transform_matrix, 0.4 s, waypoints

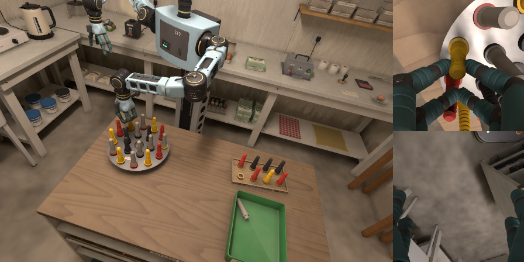R 309 -360 267, 0 0 -100, 0 100 0, 112, tips 19 -66 131, 19 66 131, -19 66 131, -19 -66 131. L 471 60 116, 0 -1 -100, -8 100 -1, 9, tips 19 12 129, 19 -14 130, -19 -4 127, -19 5 127. Base. Camera 892 738 829, -60 -39 -70, -64 76 13
right matrix: -1.000 0.000 -0.001 0.309 0.000 1.000 0.002 -0.360 0.001 0.002 -1.000 0.267; gripper: 0.112; thumb: 0.019 -0.066 0.131; index: 0.019 0.066 0.131; middle: -0.019 0.066 0.131; ring: -0.019 -0.066 0.131
left matrix: -0.996 -0.084 -0.003 0.471 -0.084 0.996 -0.008 0.060 0.004 -0.007 -1.000 0.116; gripper: 0.009; thumb: 0.019 0.012 0.129; index: 0.019 -0.014 0.130; middle: -0.019 -0.004 0.127; ring: -0.019 0.005 0.127
base: 0.000 0.000 0.000

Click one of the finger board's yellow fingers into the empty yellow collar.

left matrix: -0.996 -0.085 -0.003 0.472 -0.085 0.996 -0.004 0.062 0.003 -0.004 -1.000 0.096; gripper: 0.000; thumb: 0.019 -0.022 0.104; index: 0.019 0.034 0.085; middle: -0.019 0.036 0.086; ring: -0.019 -0.035 0.087
